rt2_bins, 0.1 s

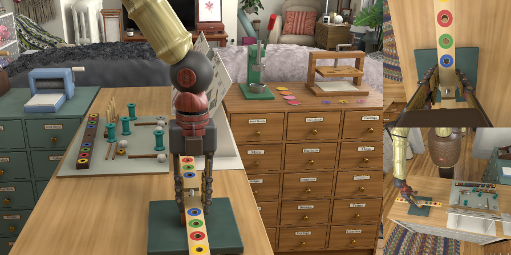R 685 -180 102, 0 0 -100, -100 -3 0, 35. Base. Camera 659 -956 574, 3 93 -37, 100 -4 -1

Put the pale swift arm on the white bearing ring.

0 128 128 125 128 128 128 213 128 128 128
